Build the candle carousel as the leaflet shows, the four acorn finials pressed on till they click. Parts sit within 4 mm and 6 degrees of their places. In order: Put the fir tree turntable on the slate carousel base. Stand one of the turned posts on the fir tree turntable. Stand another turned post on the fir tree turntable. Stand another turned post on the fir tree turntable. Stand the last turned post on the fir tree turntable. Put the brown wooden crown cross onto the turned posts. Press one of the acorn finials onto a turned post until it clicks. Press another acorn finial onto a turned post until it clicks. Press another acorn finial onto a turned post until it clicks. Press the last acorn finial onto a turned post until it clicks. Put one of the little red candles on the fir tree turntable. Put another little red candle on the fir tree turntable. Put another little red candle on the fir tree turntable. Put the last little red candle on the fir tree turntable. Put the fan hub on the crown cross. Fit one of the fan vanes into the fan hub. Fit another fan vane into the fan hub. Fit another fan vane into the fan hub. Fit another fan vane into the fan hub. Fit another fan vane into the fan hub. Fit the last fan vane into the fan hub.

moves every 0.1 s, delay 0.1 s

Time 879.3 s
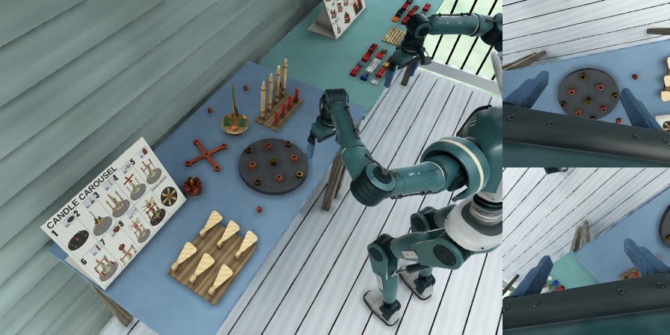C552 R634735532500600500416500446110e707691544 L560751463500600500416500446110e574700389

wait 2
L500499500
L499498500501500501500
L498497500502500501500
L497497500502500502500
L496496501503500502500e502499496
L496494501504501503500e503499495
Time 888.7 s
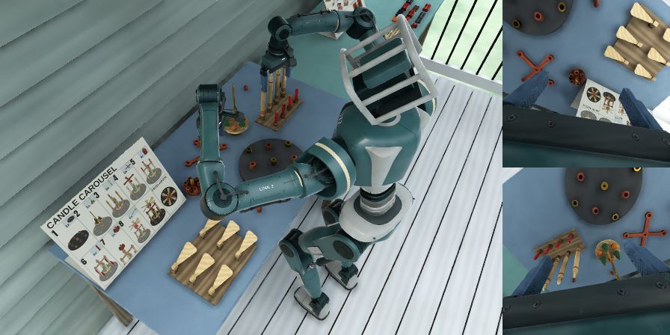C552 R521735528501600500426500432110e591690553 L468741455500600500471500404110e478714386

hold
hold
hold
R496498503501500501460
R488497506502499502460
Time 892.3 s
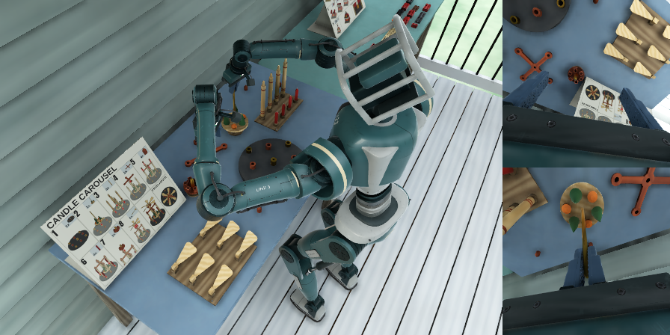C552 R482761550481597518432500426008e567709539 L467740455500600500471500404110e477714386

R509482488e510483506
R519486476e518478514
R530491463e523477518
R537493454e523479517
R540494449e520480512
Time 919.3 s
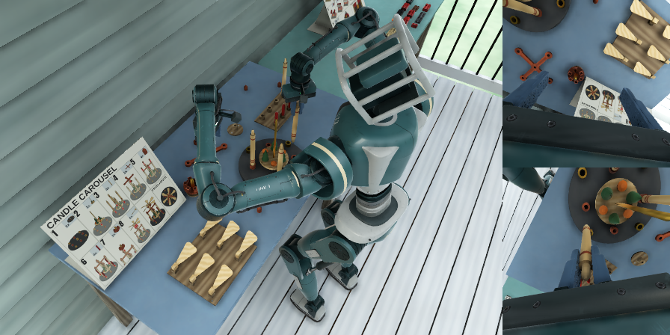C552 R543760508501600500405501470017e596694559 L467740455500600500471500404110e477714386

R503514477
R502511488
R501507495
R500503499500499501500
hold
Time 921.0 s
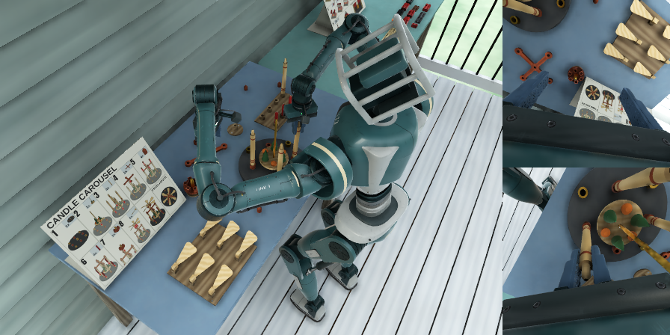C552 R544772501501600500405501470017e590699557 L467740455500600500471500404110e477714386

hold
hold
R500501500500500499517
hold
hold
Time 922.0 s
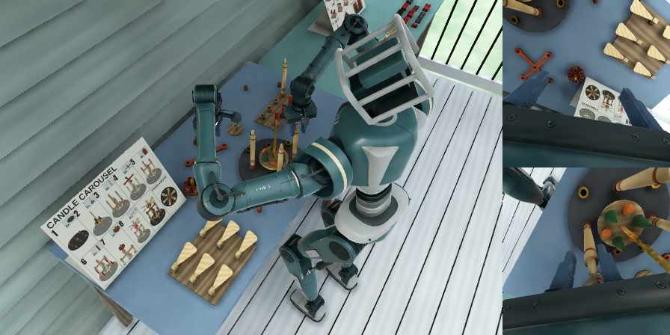C552 R544770501501600500405501469034e590697557 L467740455500600500471500404110e477714386

R500473500500500500512
R500472501
R500477507
R499484516
R498491531
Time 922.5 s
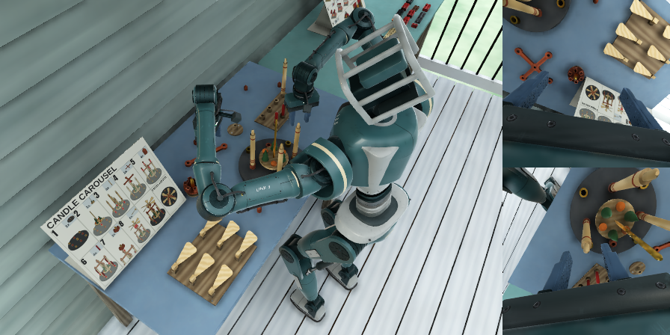C552 R544757503501600500405501469046e595692557 L467740454500600500471500404110e477714386

R497498547
R497502558e528511518
R497503563e528511516
R497503564e524512513
R497504564e521512511
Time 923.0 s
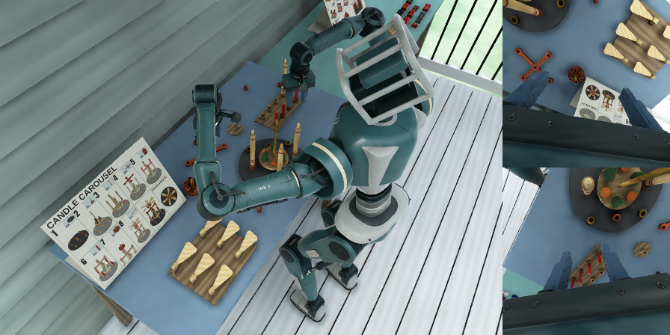C552 R542756531501600499405501469046e609698566 L468740455500600500471500404110e477714386

R496503564
R496503564
R496503565
R497503565
R496503564e497506501
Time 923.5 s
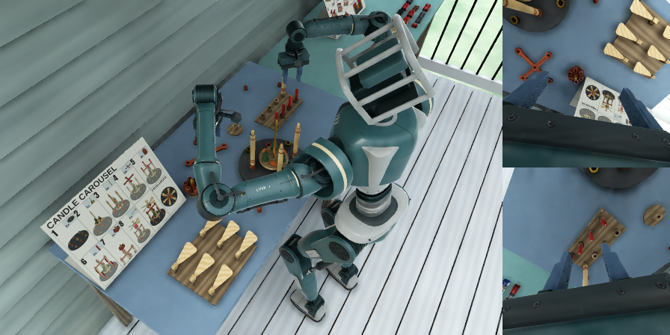C552 R540758565501600499405501469046e614705570 L467740455500600500471500404110e477714386

R496503563
R496502560
R496503554
R496503542
R497505529
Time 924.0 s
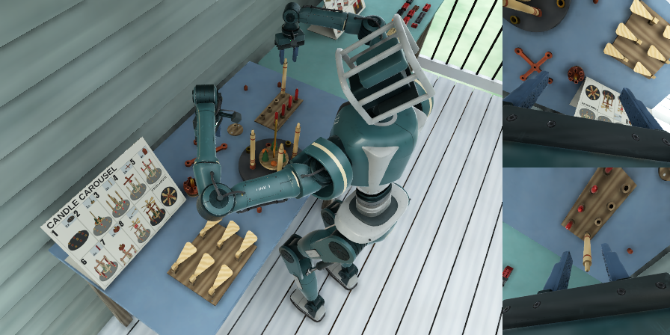C552 R539760596501600499405501469046e607709569 L467740455500600500471500404110e477714386

R497506517
R498506508
hold
hold
hold
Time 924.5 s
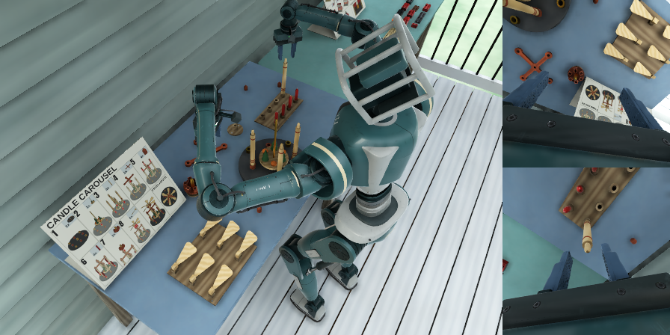C552 R539762603501600500405501469046e604710568 L467740455500600500471500404110e477714386

R499506499
R499513499
R499520499
R499522500e501507501
R500523500
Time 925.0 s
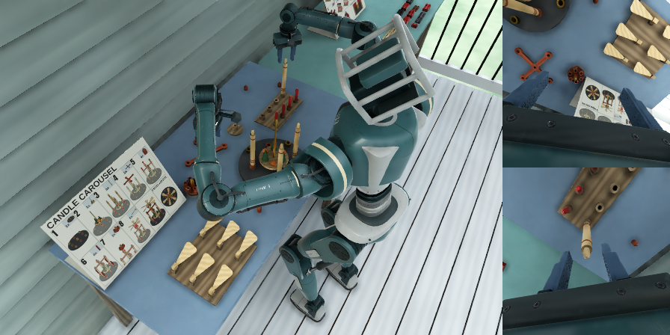C552 R538768602501600500405501469046e605713569 L467740455500600500471500404110e477714386

R500520500500500500486
R500515500
R500510500500500500460
R500506500500500500464
hold
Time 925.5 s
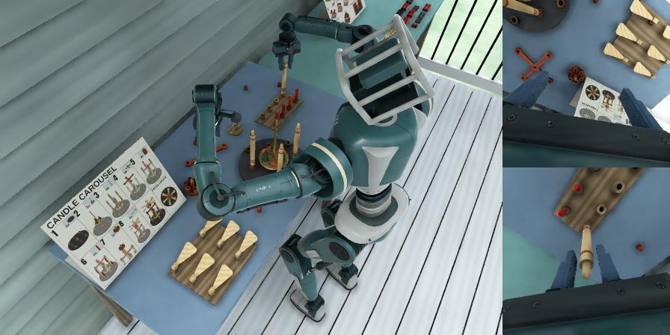C552 R538776602501600500405501469023e605717569 L467740455500600500471500404110e477714386

hold
R500499500
R500494500
R500487500
R500480500
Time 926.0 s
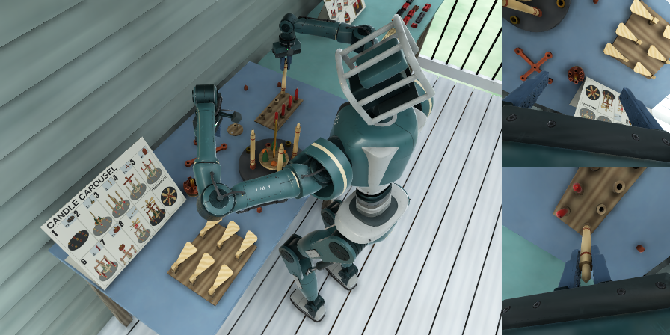C552 R538775602501600500405501469017e605716569 L467740455500600500471500404110e477714386

R498477497
R491478486
R482480472e493486494
R474487459e488487492
R471494450
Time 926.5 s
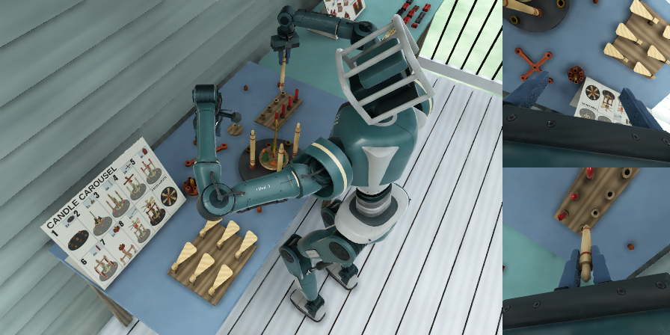C552 R533764594501600500405501469017e601710567 L468740455500600500471500404110e477714386

R472499444
R474499442
R479499440e486493491
R483499440e487491490
R488499439
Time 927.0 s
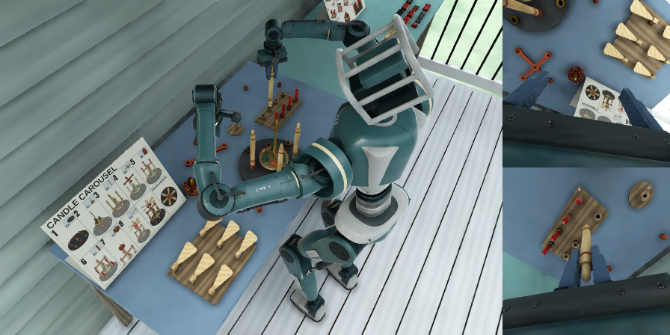C552 R520763564501600500405501470017e593706562 L467740455500600500471500404110e477714386

R492499438
R496498437
R500499438
R502499445e489492489
R503500454e490491489
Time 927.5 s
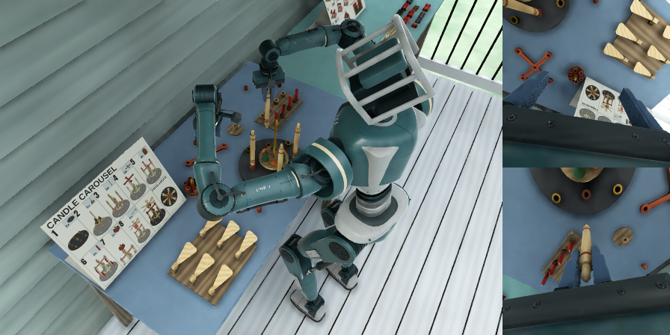C552 R517763531501600500405501469017e586703556 L467740455500600500471500404110e477714386

R503502466
R503505477500501500500
R501506489
R500505496
R500503499
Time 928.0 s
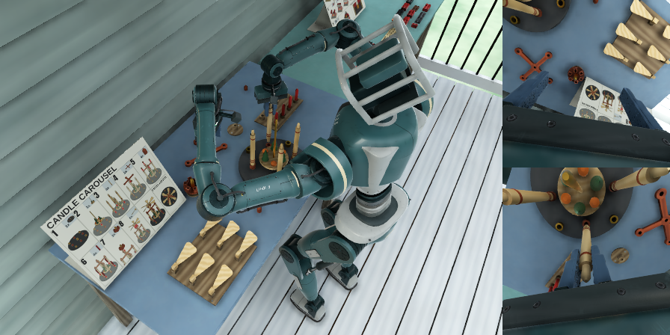C552 R518764518501600500404501470017e583702553 L467740455500600500471500404110e477714386

hold
hold
hold
R500504500
R501507500
R501508500
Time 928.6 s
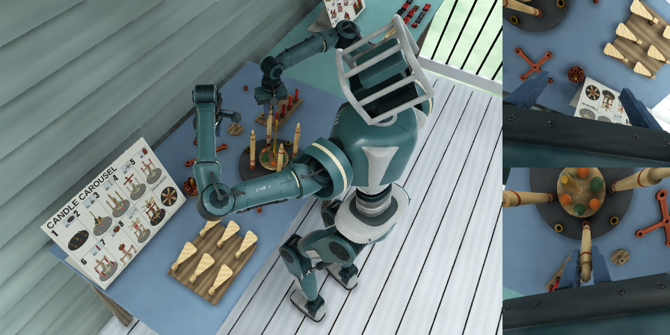C552 R518766518501600500405501470017e583703554 L467740455500600500471500404110e477714386

R500508500
R500509500
R500510500
R500511500
R500510500
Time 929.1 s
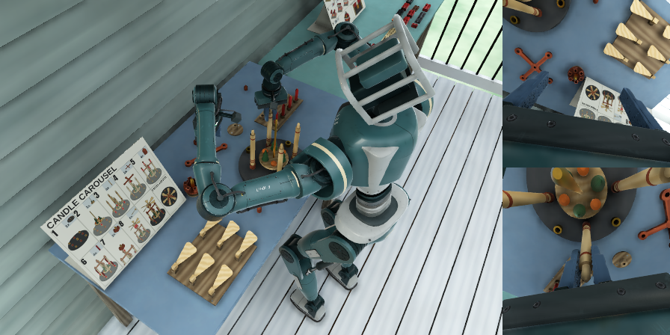C552 R518771518501600500404501470017e582706554 L467740455500600500471500404110e477714386

R500506500
hold
hold
R500501500499500500517
hold
